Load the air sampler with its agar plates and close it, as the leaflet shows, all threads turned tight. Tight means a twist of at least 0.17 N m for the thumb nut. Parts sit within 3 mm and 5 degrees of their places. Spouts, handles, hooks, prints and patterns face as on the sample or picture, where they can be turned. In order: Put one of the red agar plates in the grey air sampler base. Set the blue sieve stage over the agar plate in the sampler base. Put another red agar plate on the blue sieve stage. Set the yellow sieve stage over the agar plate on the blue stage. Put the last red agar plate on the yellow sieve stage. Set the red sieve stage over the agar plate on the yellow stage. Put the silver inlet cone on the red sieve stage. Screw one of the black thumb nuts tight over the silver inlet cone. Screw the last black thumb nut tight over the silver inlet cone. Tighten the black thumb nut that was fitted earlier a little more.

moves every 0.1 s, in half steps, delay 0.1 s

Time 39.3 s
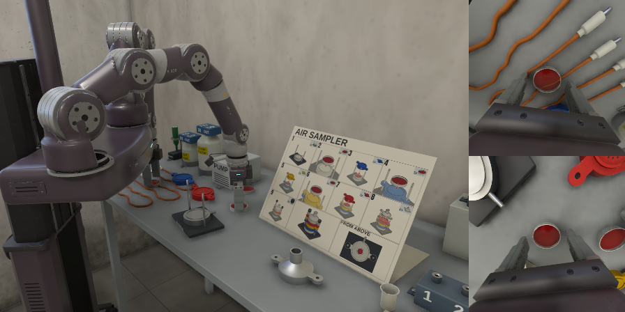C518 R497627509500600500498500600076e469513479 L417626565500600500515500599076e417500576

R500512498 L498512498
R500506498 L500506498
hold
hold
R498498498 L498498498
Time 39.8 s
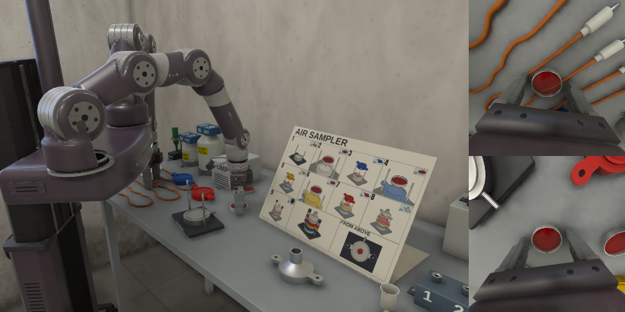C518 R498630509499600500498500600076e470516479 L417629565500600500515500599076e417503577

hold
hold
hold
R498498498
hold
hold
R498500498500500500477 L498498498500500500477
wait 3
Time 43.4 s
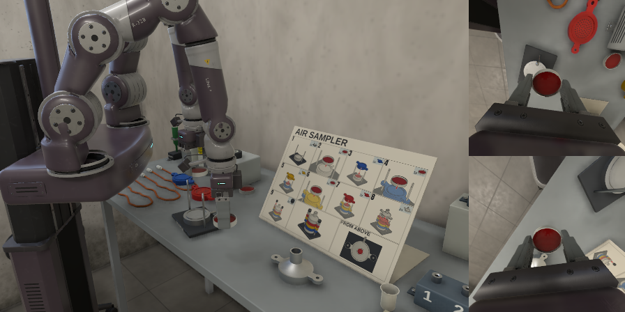C518 R489605442500600500498500600056e469480437 L469594496500600501580500560056e452469503

Re502498500 L491580468
L495586484
L498568492500500498500
L496544498
L496520500
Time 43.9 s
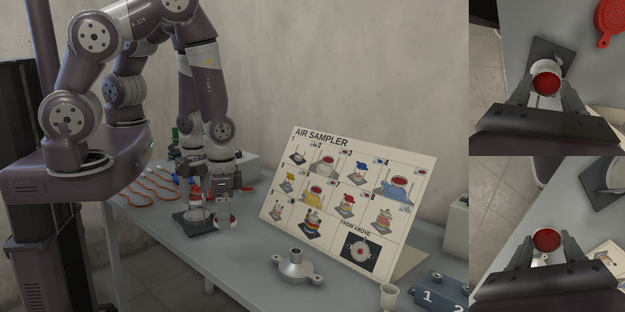C518 R489605441500600500498500600056e469480437 L467612488499600500580500560056e465485489

hold
L500502500
L500500500
hold
hold
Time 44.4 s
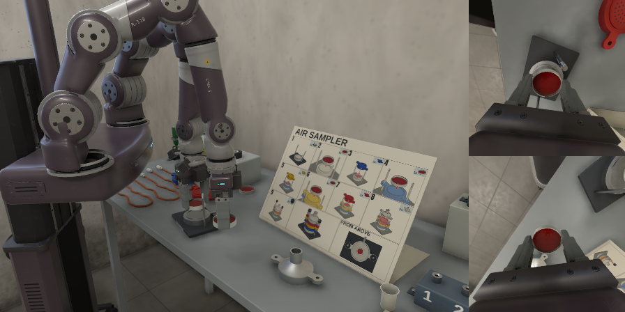C518 R489605441500600500498500600056e469480437 L467615488500600500580500560056e466488488

hold
R498498502
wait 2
L500508498
L500516496
L500522496
L498524498
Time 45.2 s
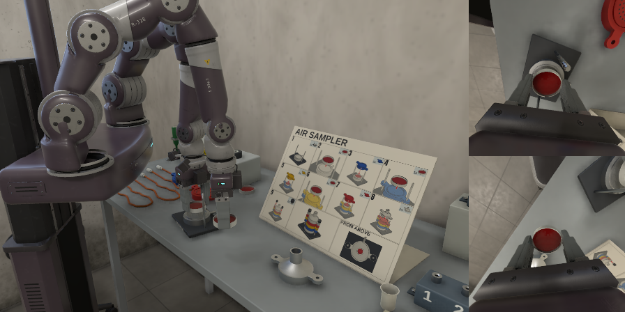C518 R489605442500600500498500600056e469480437 L467618487500600501580500560056e467490487

L498520500
L498512500
L498506500
hold
hold
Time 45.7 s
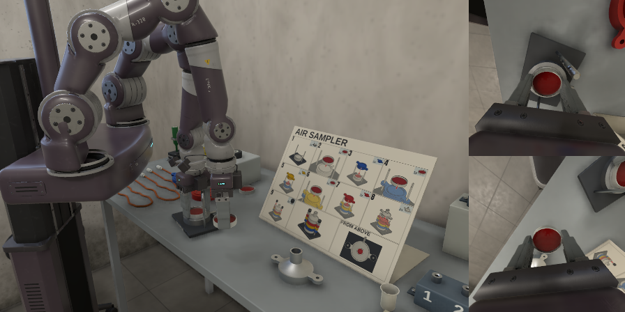C518 R489605442500600500498500600056e469480437 L467622487500600500580500560056e469495485

L498498500
hold
hold
hold
L498498502500500500536
hold
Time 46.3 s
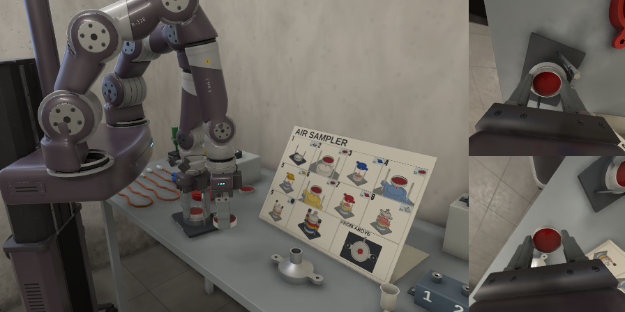C518 R489605442500600500498500600056e469480437 L467622487500600500580500560057e469495485

L498500500
hold
L498496500
L498484502
L498468504
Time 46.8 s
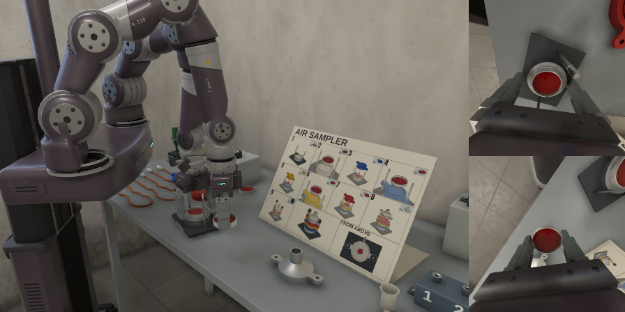C518 R489605442500600500498500600056e469480437 L467621487500600500580500560092e469495485

L500446510
L499428520498500500500
L497416536
Re498500500 L498416552500498500500e468422563
L496428564
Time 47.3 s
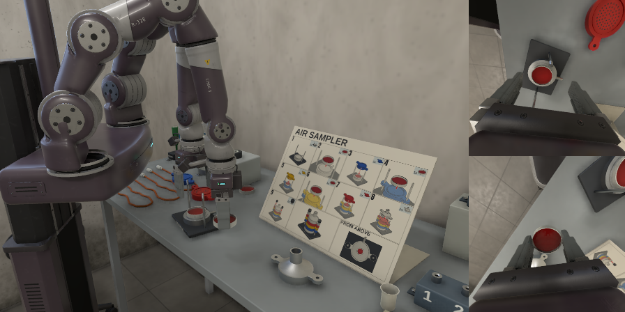C518 R489605442500600500498500600056e469480437 L467604492500600499580500560092e462480494

L495446574500498502500
L493472584500498502500
L491494590500496502500e491496580
L487514594
L481528599502496500500
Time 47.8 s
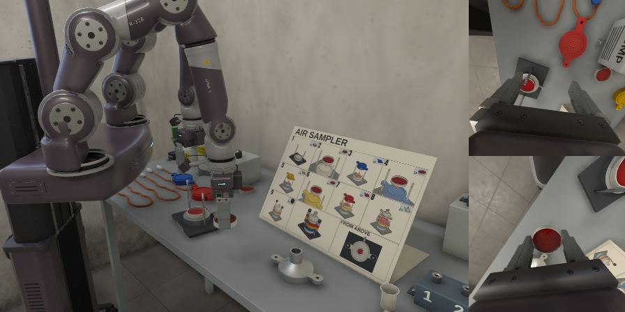C518 R489605442500600500498500600056e469481437 L466597514500600499579501562092e460469513

Re512494502 L477534597
L473538595502496500500
L473540591
L469540591
L463540591504498500500
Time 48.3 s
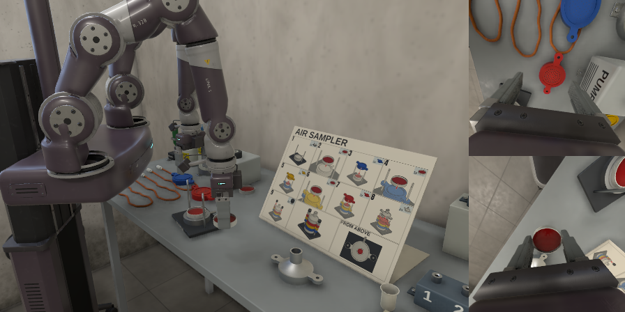C518 R489605442500600500498500600056e469480437 L460607539500600498577501564092e455479535

L459540589504496500500
L457540588502496500500
L457540584502496500500
L459536577
L462530565504498500500
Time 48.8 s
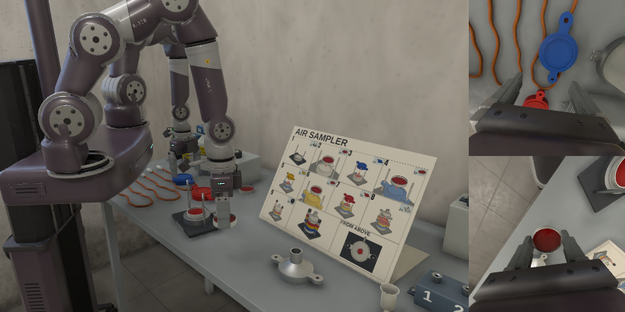C518 R489605442500600500498500600056e469480437 L450618562500600498575501566092e446491556

L474520545
L483510525
hold
L496500502
hold
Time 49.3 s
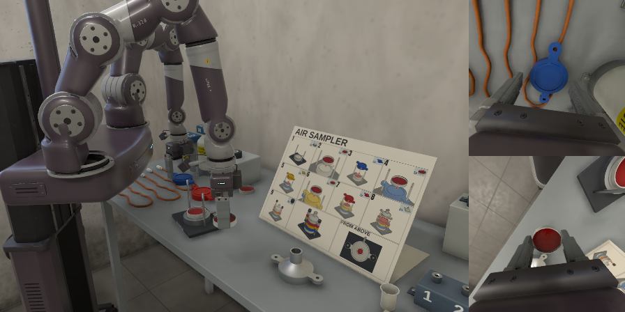C518 R488605442500600500498500600056e469480437 L445622571500600500575500566092e440496564

hold
L498504502500498500500
L498512506
L498520506
L500522502
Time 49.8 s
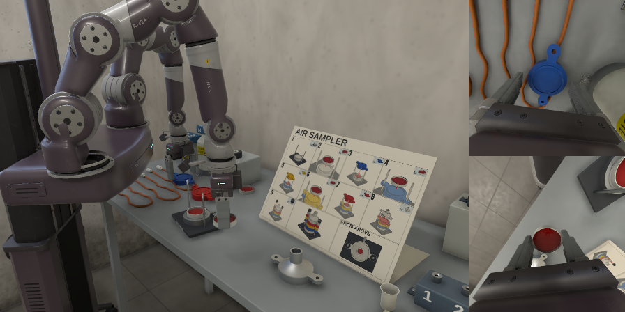C518 R488605442500600500498500600056e469480437 L445624572500600500574500567092e440497564

L500520498
L498516498
L498508498500500500500
hold
hold
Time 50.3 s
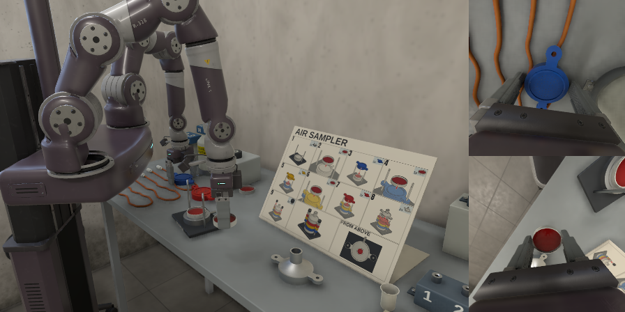C518 R489605442500600500498500600056e469480437 L445629572500600499574500567092e441503565

L498498500500500500480
hold
hold
hold
hold
L500488496500500500492
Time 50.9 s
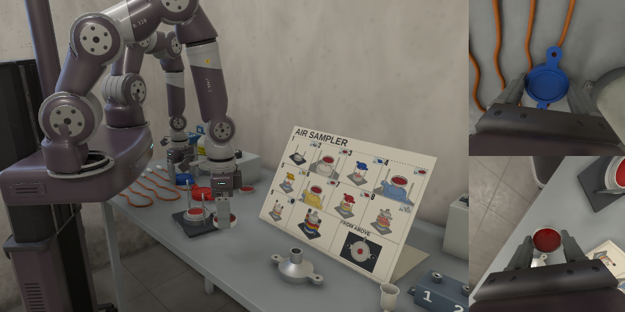C518 R489605442500600500498500600056e469480437 L445629573500600499574500567079e441503565

L500476494
L505458484
L511442470502502500500
L522440447
L532446427500504500500
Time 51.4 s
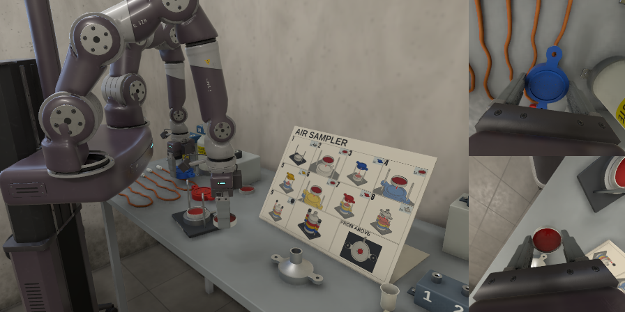C518 R489605442500600500498500600056e469480437 L447619568500600501575500566079e441495561

L537454415
L537458409498504500500
L537460407498506498500
L537462407498506498500
L537462407498506498500
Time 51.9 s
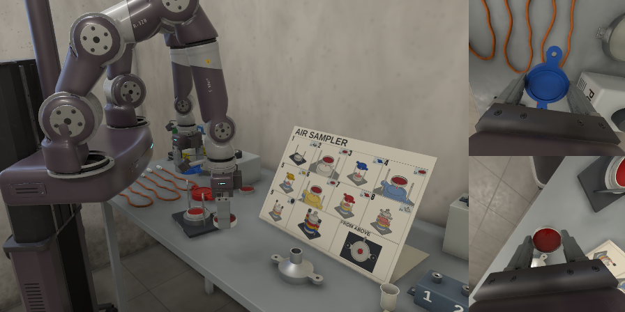C518 R489605442500600500498500600056e469480437 L457608545500600501577499563079e448482541

L535462405496506500500
L533462405496506500500
L533464405498506500500
L531470405498508498500
L525476405498508498500
